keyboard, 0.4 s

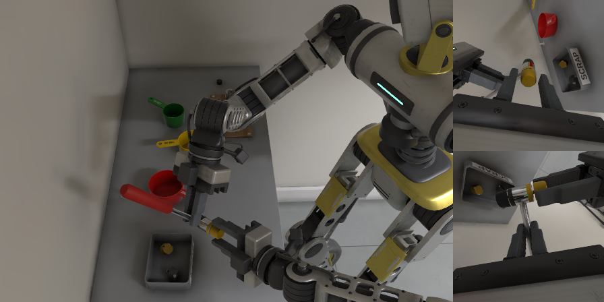R -68 774 535, -21 82 -53, 69 -26 -67, 11. L -14 813 525, -70 27 67, -1 93 -38, 37. Base. Camera 991, 0 73 68, 100 0 0

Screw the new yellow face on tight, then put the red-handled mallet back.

R> x11 L> w1 i32 q12 l31
